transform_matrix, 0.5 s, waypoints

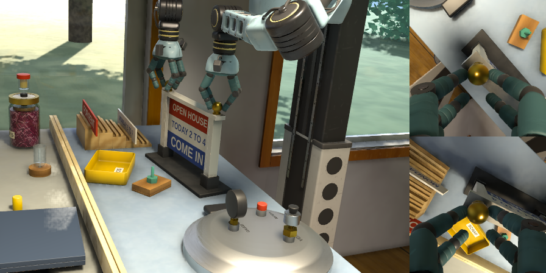R 333 -183 242, 0 0 -100, -59 81 0, 24, tips 19 -20 131, 19 20 131, -19 19 131, -19 -21 131. L 265 57 244, 0 0 -100, 81 -58 0, 24, tips 19 20 131, 19 -20 132, -19 -19 131, -19 19 131. Base. Camera 825 1220 556, -39 -87 -30, -92 39 8
right matrix: -0.810 -0.587 -0.003 0.333 -0.587 0.810 -0.001 -0.183 0.003 0.001 -1.000 0.242; gripper: 0.024; thumb: 0.019 -0.020 0.131; index: 0.019 0.020 0.131; middle: -0.019 0.019 0.131; ring: -0.019 -0.021 0.131
left matrix: 0.583 0.813 -0.002 0.265 0.813 -0.583 -0.003 0.057 -0.004 0.001 -1.000 0.244; gripper: 0.024; thumb: 0.019 0.020 0.131; index: 0.019 -0.020 0.132; middle: -0.019 -0.019 0.131; ring: -0.019 0.019 0.131
base: 0.000 0.000 0.000

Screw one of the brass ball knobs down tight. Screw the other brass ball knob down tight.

right matrix: -0.810 -0.587 -0.003 0.333 -0.587 0.810 -0.001 -0.183 0.004 0.001 -1.000 0.242; gripper: 0.025; thumb: 0.019 -0.021 0.131; index: 0.019 0.021 0.132; middle: -0.019 0.011 0.131; ring: -0.019 -0.013 0.131
left matrix: 0.583 0.813 -0.002 0.265 0.813 -0.583 -0.003 0.058 -0.004 0.000 -1.000 0.244; thumb: 0.018 0.021 0.131; index: 0.019 -0.019 0.131; middle: -0.019 -0.010 0.131; ring: -0.019 0.011 0.131
